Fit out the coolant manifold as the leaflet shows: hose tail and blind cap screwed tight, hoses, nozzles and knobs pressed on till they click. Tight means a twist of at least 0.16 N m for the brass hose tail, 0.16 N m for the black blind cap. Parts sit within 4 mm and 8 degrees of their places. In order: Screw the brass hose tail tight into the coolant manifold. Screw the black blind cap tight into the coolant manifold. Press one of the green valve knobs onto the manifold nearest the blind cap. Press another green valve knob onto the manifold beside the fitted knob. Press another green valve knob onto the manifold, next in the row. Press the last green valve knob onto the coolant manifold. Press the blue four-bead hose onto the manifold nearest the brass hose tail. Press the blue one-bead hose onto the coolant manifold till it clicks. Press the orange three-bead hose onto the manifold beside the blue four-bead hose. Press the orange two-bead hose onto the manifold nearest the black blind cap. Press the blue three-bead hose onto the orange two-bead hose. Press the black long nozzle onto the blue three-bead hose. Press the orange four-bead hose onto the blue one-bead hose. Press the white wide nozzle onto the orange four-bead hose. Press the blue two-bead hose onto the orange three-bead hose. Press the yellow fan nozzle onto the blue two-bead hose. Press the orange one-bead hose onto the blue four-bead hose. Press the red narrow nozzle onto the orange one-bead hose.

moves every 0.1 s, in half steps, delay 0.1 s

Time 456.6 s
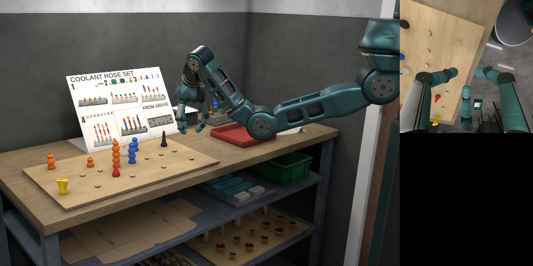C518 R490603572500600500545500411040t500472652i524514653m475514652e545591548

B552500499
B559500500
B565500500
B568500499
B570500499
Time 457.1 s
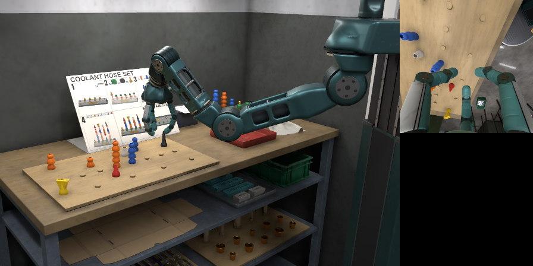C518 R463603567500600500545500411040t500472652i524514653m475514652e518591543

B569500500
B566500500
B561500500
B555500500
B547500500
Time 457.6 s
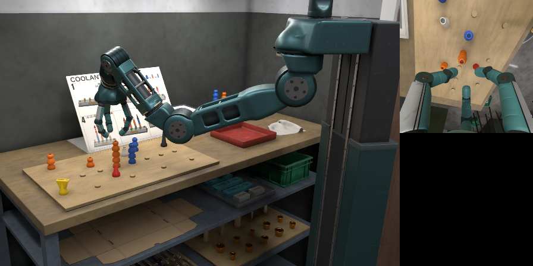C518 R428604561501600500545500411040t500472652i524514653m475514652e483591538

B537500499
R504498500 B526500499
B514500500
hold
hold
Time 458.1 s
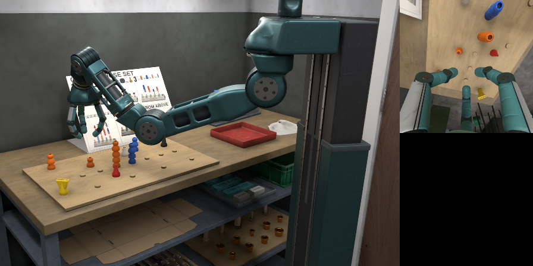C518 R411604559501600500545500411040t500472652i524514653m475514652e466591535

hold
hold
hold
hold
hold
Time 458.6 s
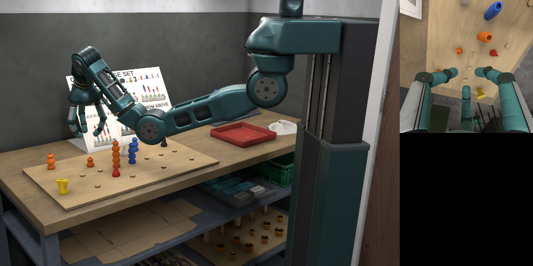C518 R411604559500600500545500411040t500472652i524514653m475514652e466591535

hold
R472506501506498504500i499499499
R440514501514496508500t500506498i491495496m508495497
R412520502522496512500t500501500i498499500m502499500
R400524504526494515500t500504499i495497498m506497498
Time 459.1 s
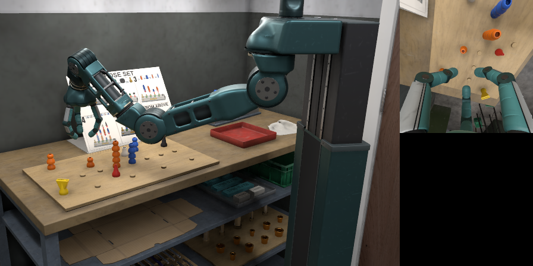C518 R406605559498600504546505411036t500473652i522513652m476514652e466590533

R400530504526494515500t500511496i487492494m514492494
R412536502524494515500t500500501i499500500m501500500
R440542501t500505499i493496498m507496498
R468544501506498506500t500493503i510506504m491505504
R488530502i508504503m493504503
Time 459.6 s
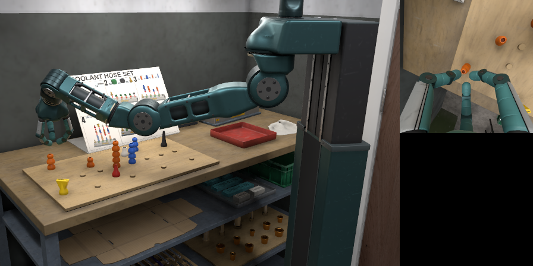C518 R384613560488597523548526416020t500479651i514508649m485509649e462582528

Rt500495502
hold
hold
hold
R490518504
